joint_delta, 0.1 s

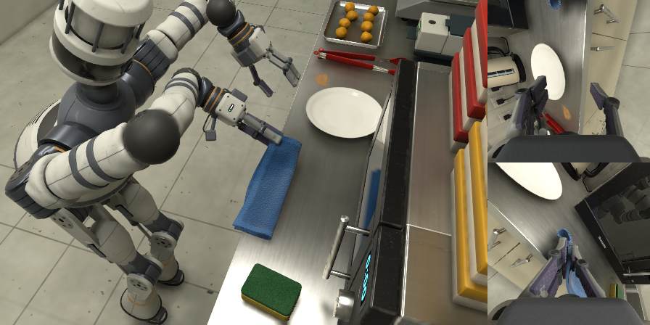R joints 146 -6 81 111 -119 -96 64, 429 87 61, 89 0 -45, 37 -59 72, 5. L joints 153 72 87 136 -93 -87 -25, 400 255 83, 67 0 -75, -75 0 -67, 75. Torso joints 379. Camera 571 -555 711, -21 63 -75, 95 31 0

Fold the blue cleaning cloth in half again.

R500538502557448459713496 L503499502499502498500500 T499
